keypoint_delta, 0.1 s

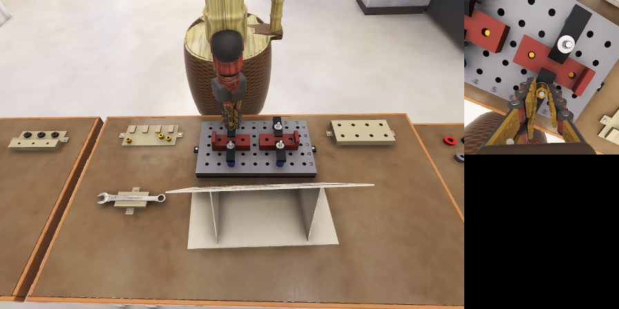R -26 606 573, 0 100 0, -88 0 -47, 16. Base. Camera 709, -3 81 59, 100 4 0

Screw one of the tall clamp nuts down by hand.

R501500500499501484499501518 B500500500
